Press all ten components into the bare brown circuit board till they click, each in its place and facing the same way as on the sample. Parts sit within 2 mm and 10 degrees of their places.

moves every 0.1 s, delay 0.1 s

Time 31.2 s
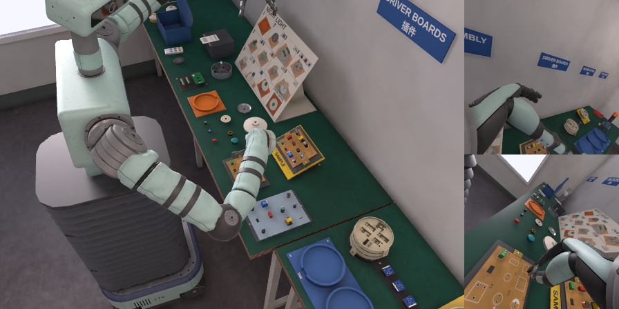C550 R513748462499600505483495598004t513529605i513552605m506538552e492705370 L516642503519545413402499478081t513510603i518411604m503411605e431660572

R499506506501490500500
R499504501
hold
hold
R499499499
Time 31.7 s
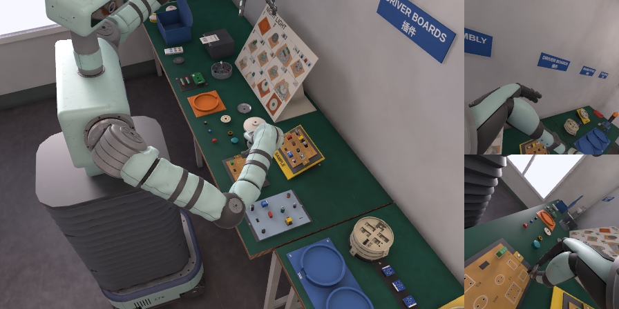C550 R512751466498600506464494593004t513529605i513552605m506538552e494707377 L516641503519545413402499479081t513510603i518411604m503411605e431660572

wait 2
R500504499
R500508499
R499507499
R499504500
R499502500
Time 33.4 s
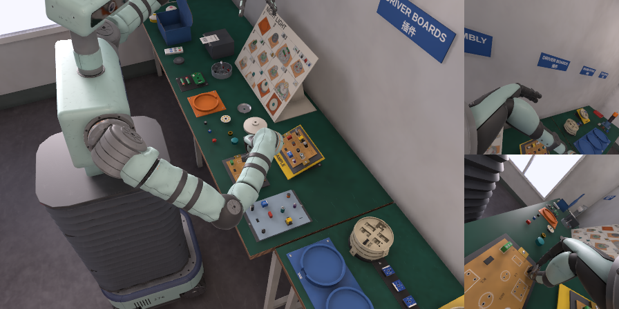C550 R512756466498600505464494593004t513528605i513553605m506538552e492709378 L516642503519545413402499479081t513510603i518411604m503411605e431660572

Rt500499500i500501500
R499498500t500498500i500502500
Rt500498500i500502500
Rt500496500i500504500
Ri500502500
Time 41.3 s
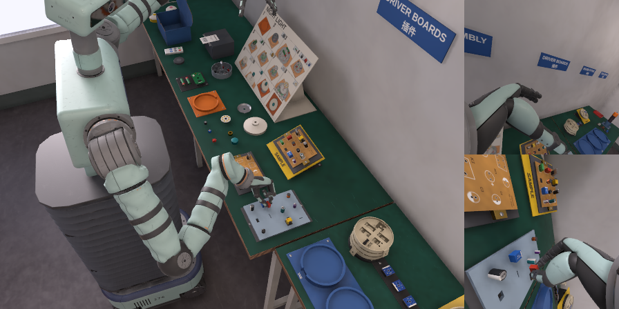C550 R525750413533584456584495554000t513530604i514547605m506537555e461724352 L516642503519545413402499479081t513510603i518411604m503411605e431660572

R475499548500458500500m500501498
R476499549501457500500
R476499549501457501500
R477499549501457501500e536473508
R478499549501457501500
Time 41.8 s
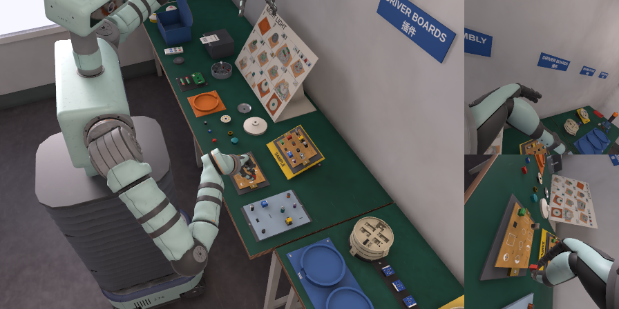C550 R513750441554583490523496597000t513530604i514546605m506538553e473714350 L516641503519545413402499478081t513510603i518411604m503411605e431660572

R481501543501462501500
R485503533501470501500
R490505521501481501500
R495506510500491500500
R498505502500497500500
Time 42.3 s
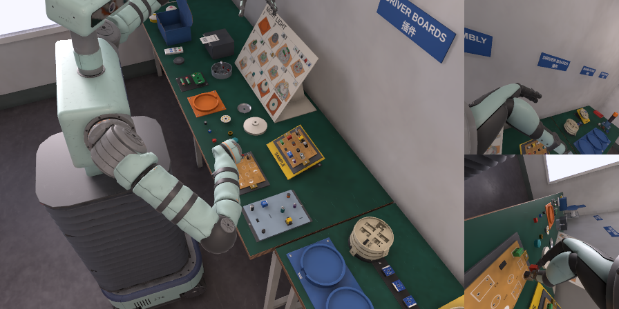C550 R504752462550584523464495593000t513530604i514546605m506538552e489703359 L516642504519545413402499479081t513510603i518411604m503411605e431660572

hold
hold
R499499500
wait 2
R498503500500499500500
R498508500
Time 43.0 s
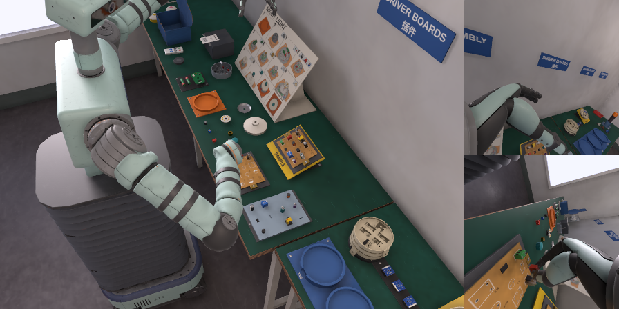C550 R504753463549584525462495592000t513530604i514546605m506538552e489703360 L516642504519545413402499479081t513510603i518411604m503411605e431660572

R498508499
R499505499
R499502500
R499501500
hold
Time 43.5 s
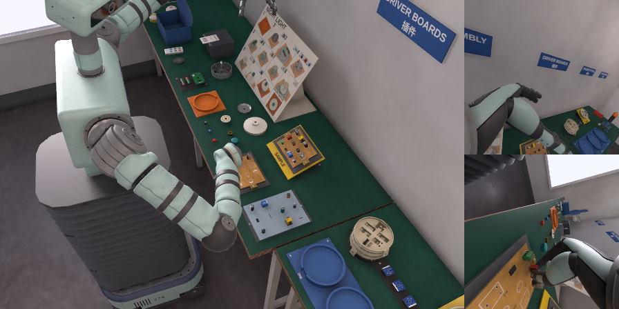C550 R503757463549584525461495592000t513530604i514546605m506538552e488704360 L516642503519545413402499479081t513510603i518411604m503411605e431660572

R500500499
Rt503510497i501491497
hold
R499499500
hold
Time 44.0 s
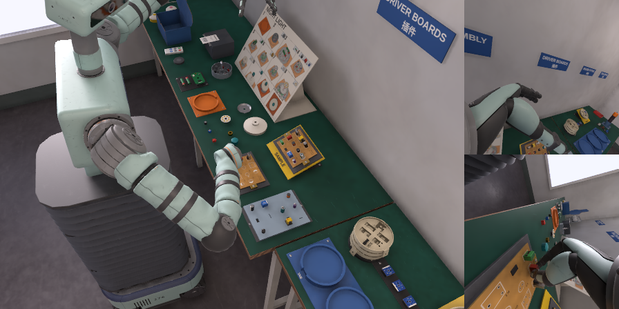C550 R504758463549584525461495592000t514531604i514547605m506538552e488705360 L516642504519545413402499479081t513510603i518411604m503411605e431660572

Rt501507497i501493497
Rt500502499i500498499
R499498500t500499500i500501500
Rt500499500i500502500
Rt500498500i500502500
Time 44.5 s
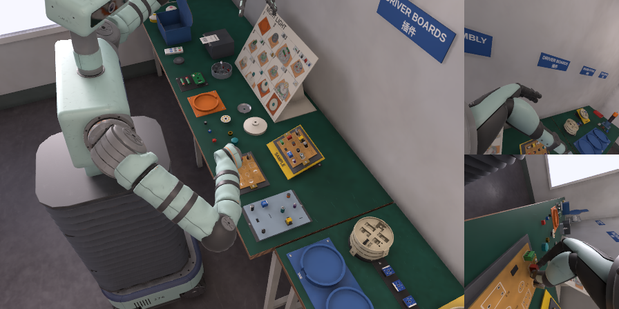C550 R503758463549584525461495592001t513530604i513548605m506538552e488705360 L516642503519545413402499479081t513510603i518411604m503411605e431660572

R499498499t501498500i500502500
Rt500497500i499502500
Rt500498500i499503500m500500502
Rm500497504
Rm500499505
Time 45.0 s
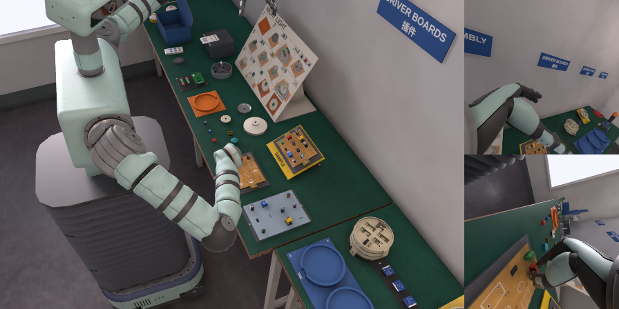C550 R503758463549584525461495592005t514527604i513551605m506538553e488705360 L516642503519545413402499479081t513510603i518411604m503411605e431660572

R499498500t499500500m499499506
R499495500m499500505
R499492499501499500500
R500492497m500500502
R501493495501499501500m500500502
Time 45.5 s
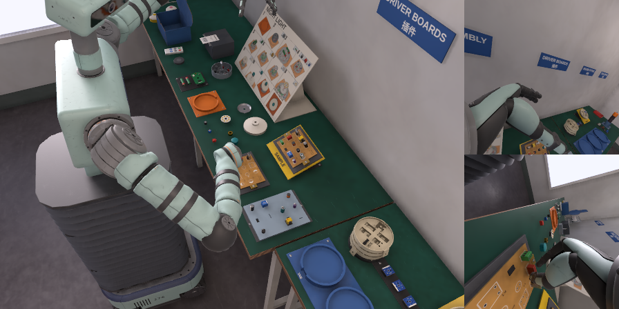C550 R503756463549584526460495592006t513526604i513553605m505536560e489704360 L516642504519545413402499479081t513510603i518411604m503411605e431660572

R501495492502499501500
R502498490m500501501
R501502493
R500505498
R500507501
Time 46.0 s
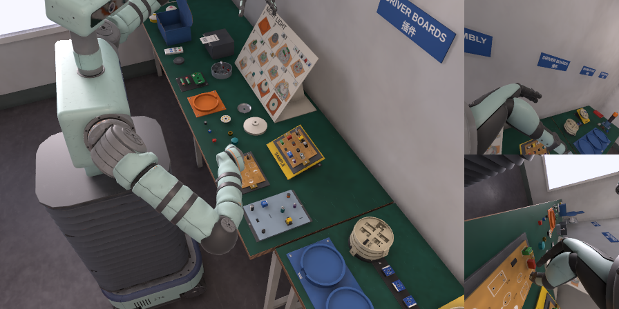C550 R505755459547583528459493591006t513526604i513553605m505537562e489700356 L516641503519545413402499479081t513510603i518411604m503411605e431660572

R500509501
R501511500
R502513499
R503514499i500502501
hold
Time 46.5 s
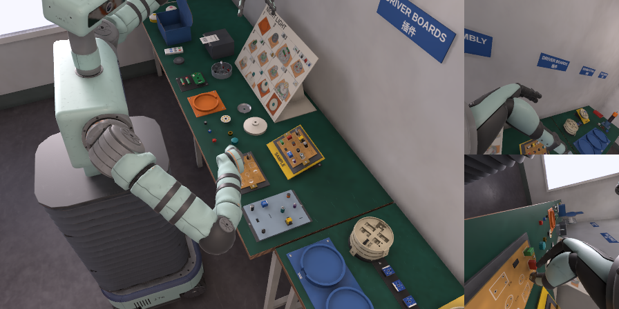C550 R505756460548583530459491591005t513526604i513551604m505537562e489701357 L515641503519545413402500479081t513510603i518411604m503411605e431660572

hold
R501504497t500496501i500508502
R499496497t500494501i500511502
R499489499i500510501
R499484497499501500500t500497500
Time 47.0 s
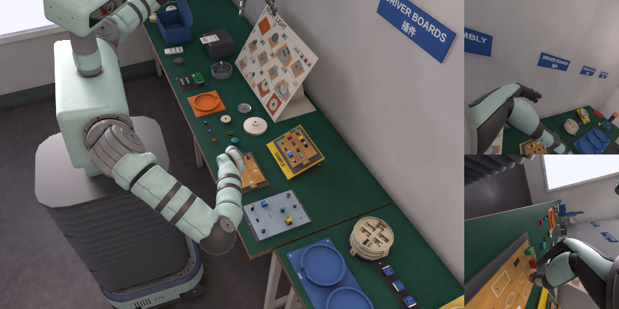C550 R505756459547583529459492591010t513524605i513556606m505537562e489700356 L517642504519545413402499479081t513510603i518411604m503411605e431660572

R503485489499508499500i500500499
R511488480499516499500i500497499
R520493467500527499500
R528497456500536499500
R533499450499541499500i500499500
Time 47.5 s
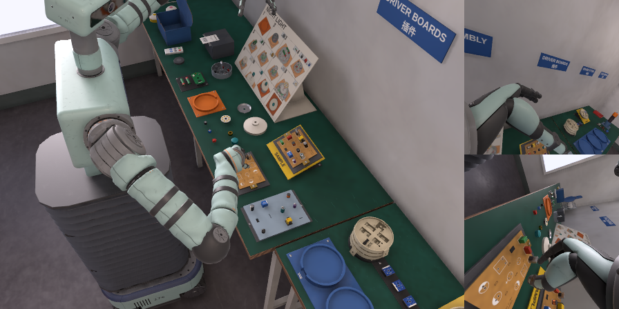C550 R510750450553583515482493598015t513521605i513559605m505537562e483702349 L516641504519545413402500479081t513510603i518411604m503411605e431660572

R534499449499543499500
R534499449499543498500
R535499449498543498500
R535499449498543499500
R534500451498541499500
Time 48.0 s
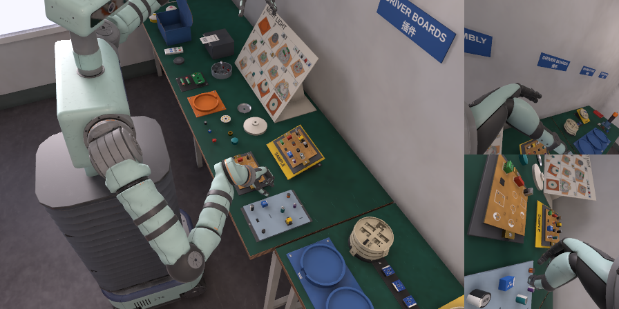C550 R529750421548583472557494582014t513521605i513559605m505537562e469713345 L516641503519545413402499479081t513510603i518411604m503411605e431660572

R528501460498534499500
R519502471499525500500
R510502484499514500500
R503502494499505499500
R500501499
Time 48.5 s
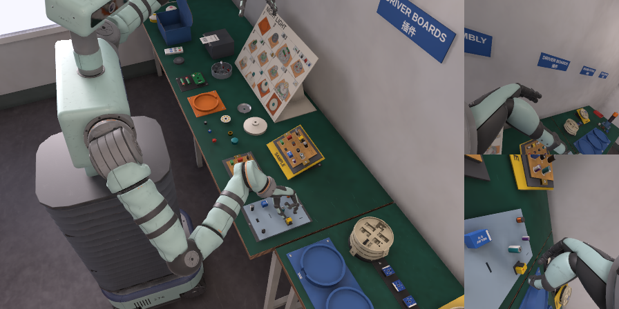C550 R541751402527582450591496541014t513521605i513559605m505537562e467720352 L516642503519545413402499479081t513510603i518411604m503411605e431660572

hold
hold
hold
hold
R499504501
R499509501
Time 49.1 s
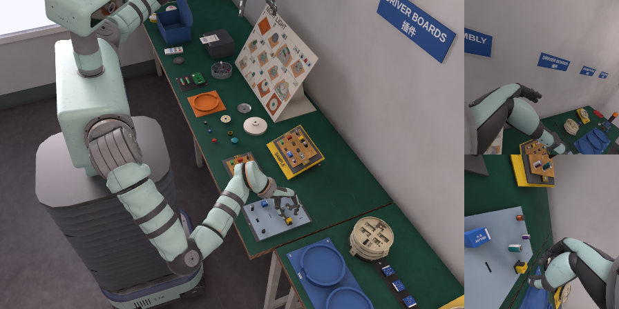C550 R542752401527582450591495541014t513521605i513559605m505537562e467720352 L516641503519545413402499479081t513510603i518411604m503411605e431660572

R499512500
R499511500
R499508500
R499504500
R499501499
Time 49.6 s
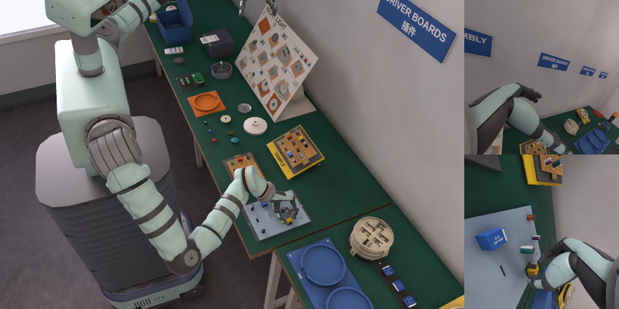C550 R542758402527582449591495541014t513521605i513559605m505537562e466722353 L516641503519545413402499479081t513510603i518411604m503411605e431660572

hold
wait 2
Rt500506500i500496500
hold
Ri500495500
R499499500t500505500i500495500
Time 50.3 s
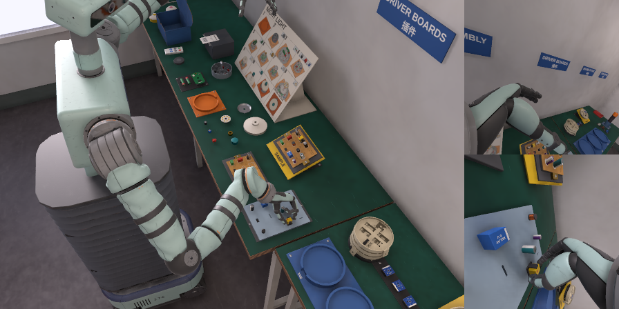C550 R542758402527582450591495541010t513524605i513556605m505537562e466722353 L516641503519545413402499479081t513510603i518411604m503411605e431660572

Rt500505500i500495500
Rt500501500i500498500
Rt500505498i500496498
Rt501509497i501492497m500500498
Rt501512496i501490497m500500497
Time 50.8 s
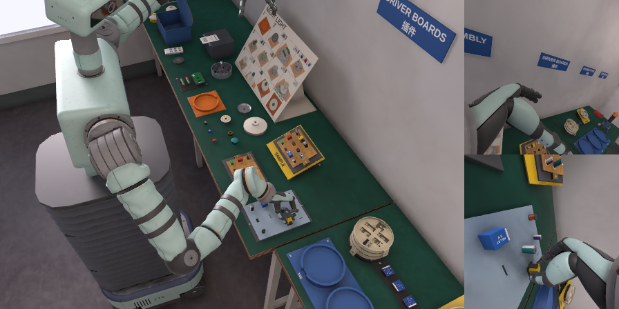C550 R541758402527582449591495541006t512527605i513553606m505537562e466722353 L516641503519545413402499479081t513510603i518411604m503411605e431660572

hold
R500496500m500500497
R500491500i502490497e505496500
R499486500m500500497
R499482500
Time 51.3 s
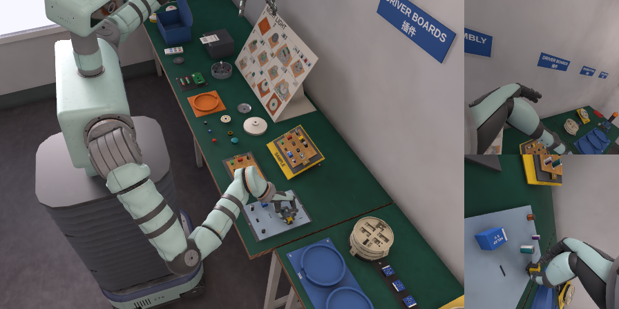C550 R542757402527582450591495541005t512528604i513553605m505537558e467721353 L516641503519545413402499479081t513510603i518411604m503411605e431660572

R496481505
R493484513m500500498
R487490525
R480495539500501500500e502518534
R476497549m500500498e501521543
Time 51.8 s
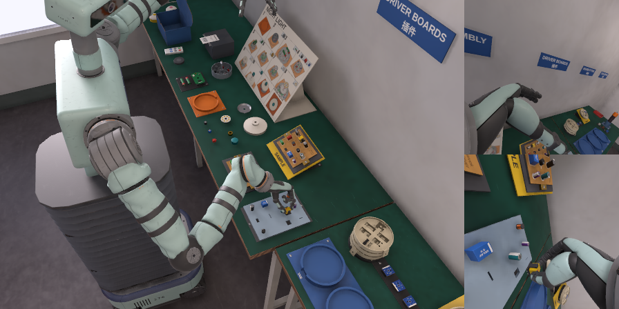C550 R539749408527582450591495541004t512528604i513553605m505537555e468723357 L516641503519545413402499479081t513510603i518411604m503411605e431660572

R474498553e499521549
R474499554e496518552
R474499554500501500500e494514552
R473499554e493510552
R473499552e491506550
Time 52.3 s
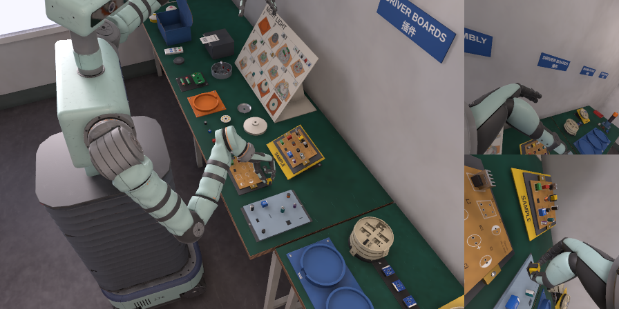C550 R525749436526582449592495539004t512528604i513553605m505537553e466734383 L516641504519545413402499479081t513510603i518411604m503411605e431660572

R477500546e491503543
R482503535e494500532
R488506522e497499518
R495507509
R499505501
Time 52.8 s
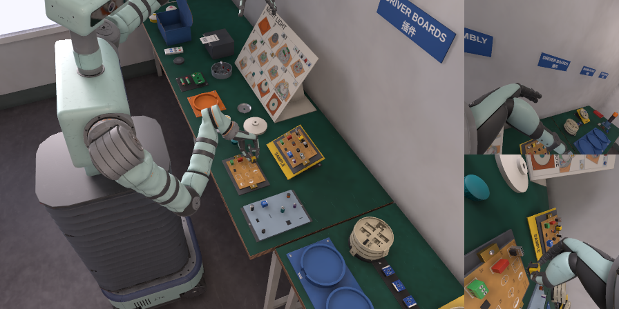C550 R515751459526582449592495539004t512528604i513553605m505537553e461735403 L516642504519545413402499479081t513510603i518411604m503411605e431660572

R499502499
hold
hold
hold
R499503498501500498500
R498507498502500496500t502510497m500501499
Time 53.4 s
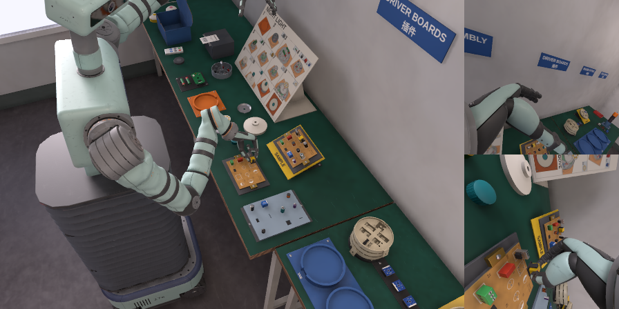C550 R514753459526582449592495539004t512528604i513553605m505537553e461735403 L516642504519545413402499479081t513510603i518411604m503411605e431660572

R498507498502500497500
R499505498
R499503499
R499502499
hold
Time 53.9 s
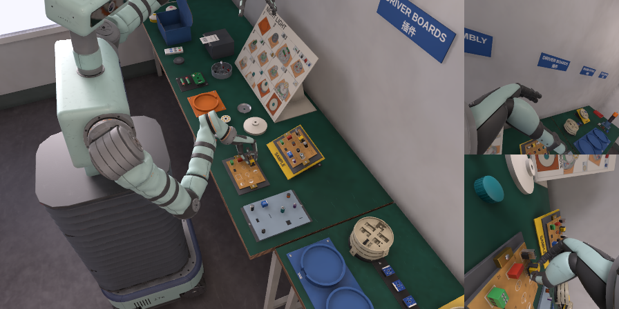C550 R514756459529582451592491539005t513528604i513553605m505538552e461736401 L516642504519545413402499479081t513510603i518411604m503411605e431660572

R499500499
hold
hold
hold
Rt501505499i500495499
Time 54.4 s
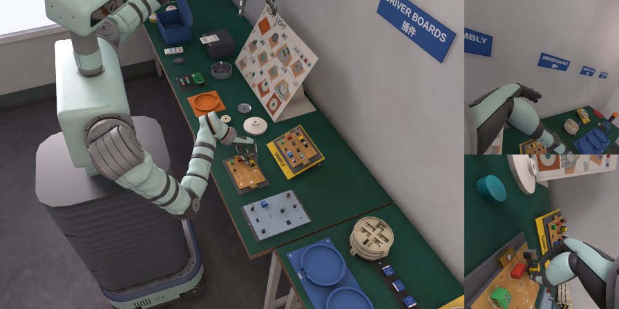C550 R514757459529582451592491539005t513528604i513553605m505538552e461736400 L516642504519545413402499479081t513510603i518411604m503411605e431660572

Rt499500500i500499500
Rt500499500i500501500
Rt500498500i500502500
Rt500498500i500502500
R500498499t500497500i500502500
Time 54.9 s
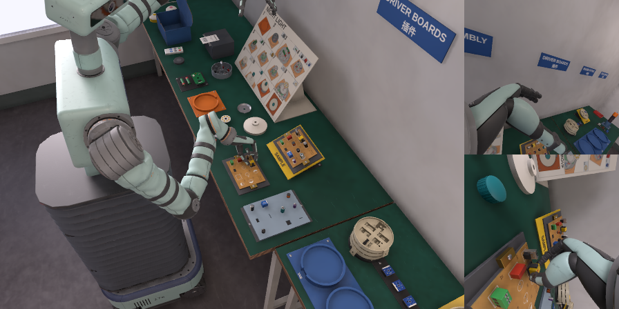C550 R514757459529582451592491539008t513526605i513555606m505538552e461736400 L516642504519545413402499479081t513510603i518411604m503411605e431660572

hold
Rt500497500m500499504
Rm500500505
Rm500500505
Rm500500504
Rm500500502
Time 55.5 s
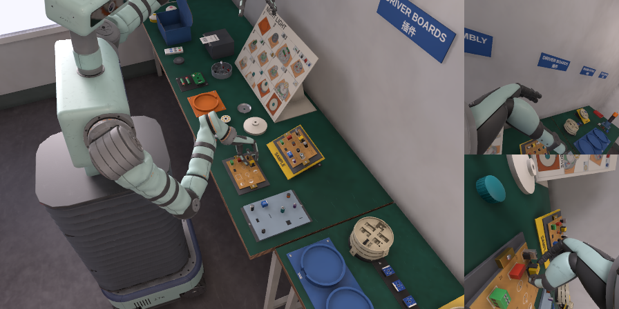C550 R514757459529582451592491539012t512522605i513557606m505538557e461736401 L516642504519545413402499479081t513510603i518411604m503411605e431660572

R499497499m500498504
R499494499m500499503
R498492499m500499503
R496491498500501501500
R493493497
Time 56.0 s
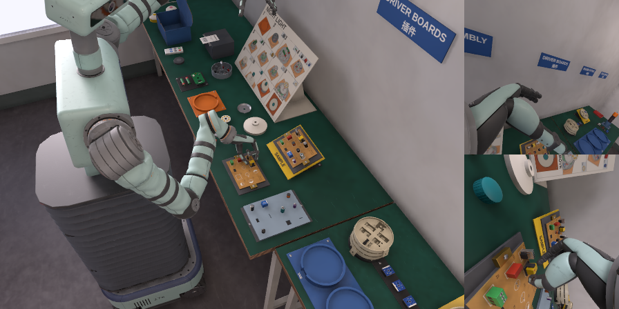C550 R514755459529582451592491539012t512522605i513557606m505536561e461736401 L516642504519545413402499479081t513510603i518411604m503411605e431660572

R490496497499501501500
R491500497
R495504497
R498506498
R500507497i500499500
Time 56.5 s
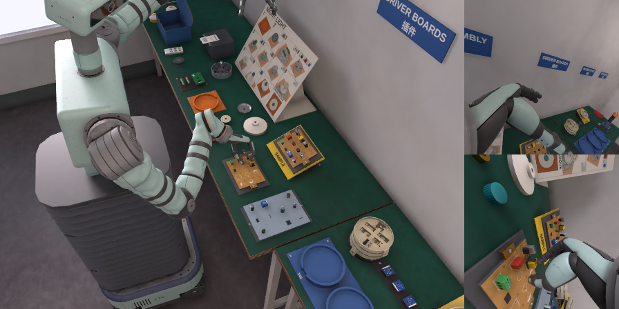C550 R510755458527582450592493538012t512522605i513557606m505536562e457737401 L516641504519545413402499479081t513510603i518411604m503411605e431660572

R501510496
R502512496e506499493
R502513495500500502500i501498500
Ri501497500
R503513495
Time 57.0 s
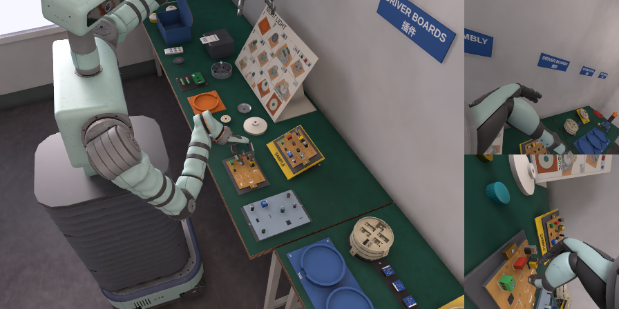C550 R510755458529582450592490538012t512522605i512558605m505536562e459737400 L515641504519545413402500479081t513510603i518411604m503411605e431660572

hold
Ri501497500
R501508496i501497500
R500499498
R500493499
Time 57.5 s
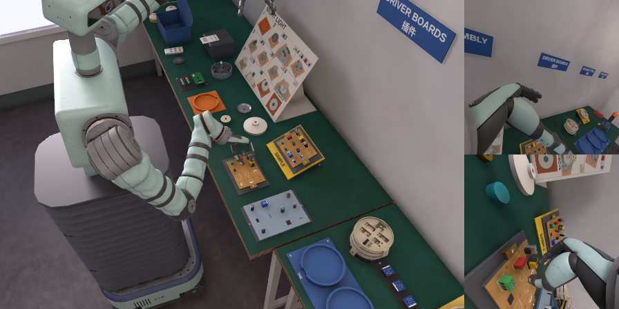C550 R510755458529582450592490538012t512522605i512557605m505536562e459737400 L516642504519545413402499479081t513510603i518411604m503411605e431660572

R500488498i501496500
R499486492500502501500i500499500
R501488483500506501500i500501500
R505492469500511501500
R509496454501516501500e491505486
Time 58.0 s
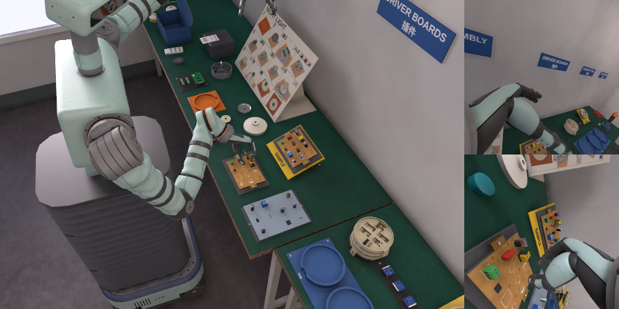C550 R511750453523583449594493532011t512522605i513555605m505536562e456738401 L516641504519545413402500479081t513510603i518411604m503411605e431660572

R512499444501519501500i499501500e491505483
R513499440500521501500e490504484
R512499438500521501500e491503485
R511499439501521501500i500501500e493502486
R511499439501521501500e497501488
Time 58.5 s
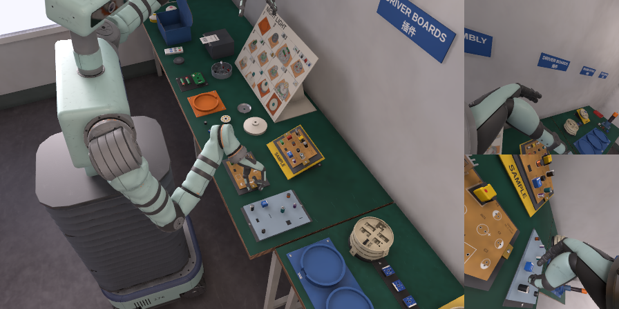C550 R517750422501584446600496496011t512522605i512556605m505536562e451740393 L516641504519545413402499479081t513510603i518411604m503411605e431660572

R512498439501521501500e500500489
R510500446500519501500e502499489
R508503458500514500500
R505505473500509500500
R502506487
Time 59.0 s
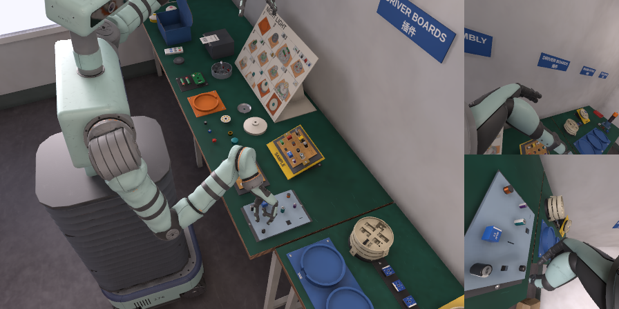C550 R521751395483585451593498464012t512522605i513556605m505536562e450740386 L516641504519545413402499479081t513510603i518411604m503411605e431660572

R500504496
R499501499
hold
hold
R500504500500501500500
R500510500
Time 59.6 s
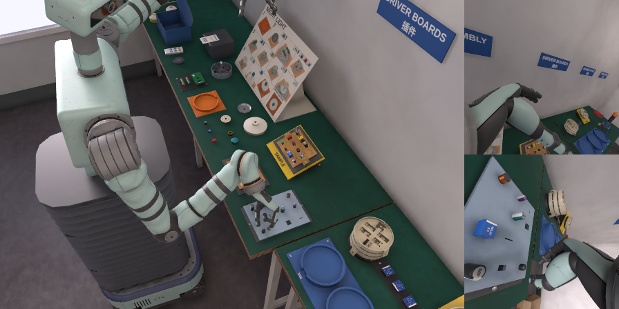C550 R522753393481585451593498462012t512522605i513556605m505536562e449740385 L516641504519545413402499479081t513510603i518411604m503411605e431660572

R499513501
R499512500
R500509499
R500505499
hold
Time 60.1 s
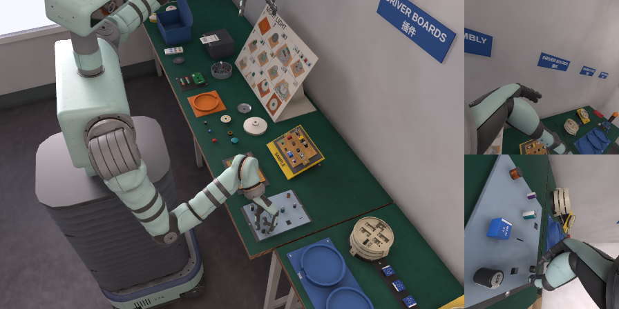C550 R522759393481585451592498461012t512522605i513556605m505536562e449740383 L516641504519545413402499479081t513510603i518411604m503411605e431660572

hold
R499499500
Rt501500500
hold
hold
Rt501506500i500495500
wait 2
Rt500506500i500495500
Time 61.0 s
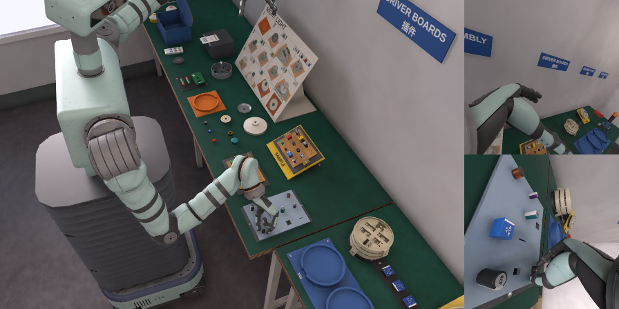C550 R522760393481585451592498462006t512526605i513553605m505536562e449740383 L516641504519545413402499479081t513510603i518411604m503411605e431660572

Rt500505500i500495500
Rt500506500
Rt501504499i501497499
Rt501507497i501493497m500500499
Rt502510496i502490496m500500497
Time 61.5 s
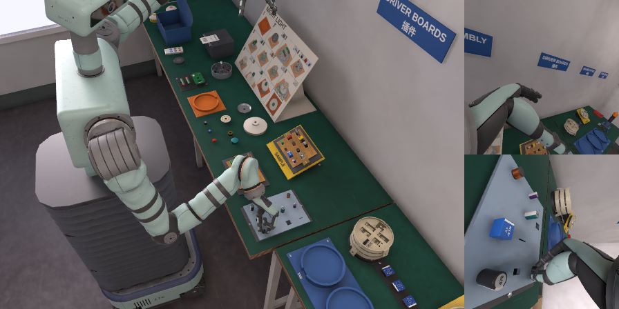C550 R522760393481585451592498462002t512529605i513550606m505536562e449740383 L516642504519545413402499479081t513510603i518411604m503411605e431660572

Rt501506498i501494498
R499496499t501505499i500496499m500500497
R499492499i500496499m500500497
R499486500
R499481500t501505498
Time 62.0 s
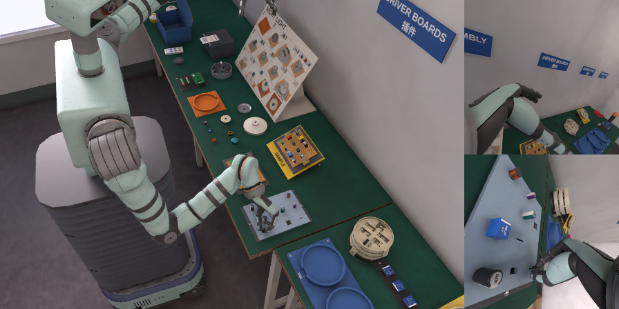C550 R522758393481585451592499462001t512529605i513550605m506536558e449740383 L516642504519545413402499479081t513510603i518411604m503411605e431660572

R499481502500496500500e504499499
R497484507500489500500
R495489513500478499500
R493495520500466499500
R491498524500459500500t501506499i501494498m500501499e504484444
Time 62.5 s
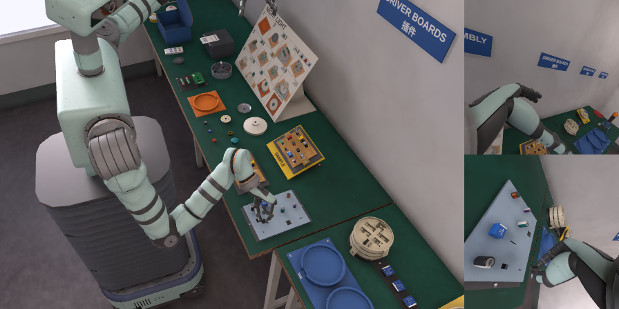C550 R521750398495585448599497486001t513530604i513550606m506536557e449740380 L516642504519545413402499479081t513510603i518411604m503411605e431660572

R490499526500455501500t501507498i501493497m500501498e512475439
R489500527501453501500t501508498i501492497e517466440
R490500526501453501500t501509497i501491497m500500498e520459445
R490500526501453501500t501510497m500500498e522454452
R490499526501453501500t501511497i502490497m500500498
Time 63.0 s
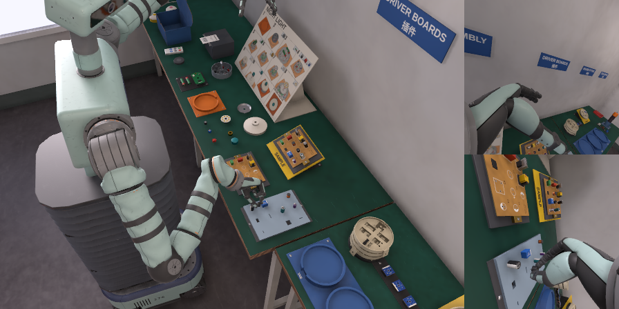C550 R517750413536584460576498565001t513530604i513549605m506537555e455726350 L516641503519545413402499479081t513510603i518411604m503411605e431660572

R491499525501453501500
R492499525501452501500
R493499525501452501500
R494499525501452501500
R495498522501456501500
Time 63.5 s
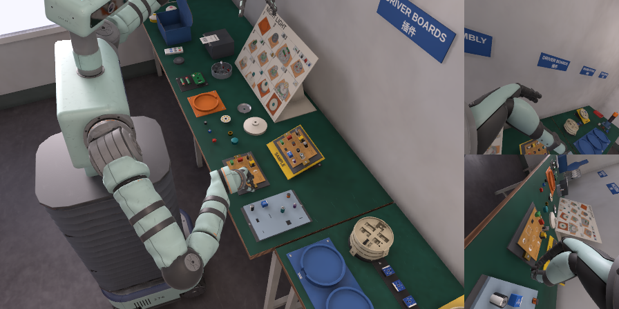C550 R513751429553585502496500600001t513530605i514550605m506537553e470700336 L516641503519545413402499478081t513510603i518411604m503411605e431660572

R497497518501464501500
R499497515501469500500e533466522
R500498516500468500500e520496521
R498497522500462500500e515520526
R495498524501460501500e516525531
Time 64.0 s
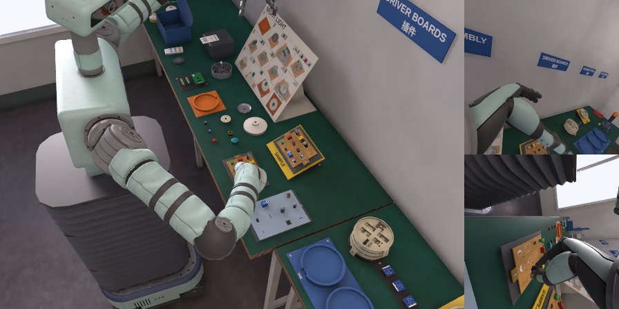C550 R512751439539585534434500575001t513530605i514550605m506537553e488682345 L516642503519545413402499479081t513510603i518411604m503411605e431660572

R496501520501467501500e515520532
R498505513501478501500e511514525
R498506506500489500500t502508497i501491497m500501499
R498505501t501505498i500494498
Rt501504499i500495499m500500501
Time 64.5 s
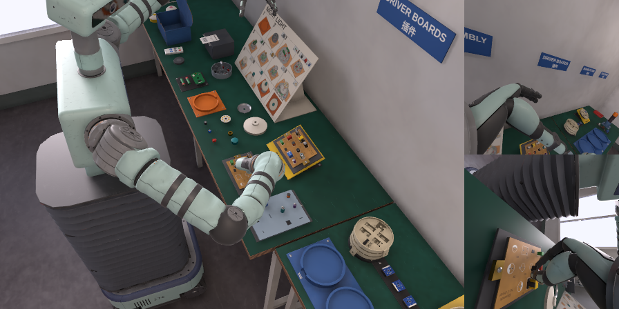C550 R510754448519585549408498539001t513530605i514550605m506538553e494691358 L516642504519545413402499479081t513510603i518411604m503411605e431660572

Rm500499502
Rm500499503
hold
hold
R499504500
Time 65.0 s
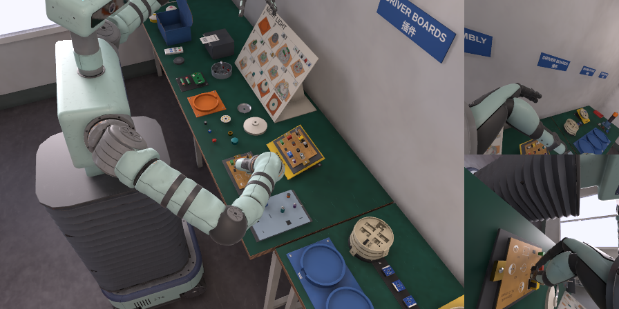C550 R510754448520585549408498540002t513529605i513550606m506537555e494691358 L516642503519545413402499479081t513510603i518411604m503411605e431660572

R499508499
R499507499
R499504500
R499502500
R499501500
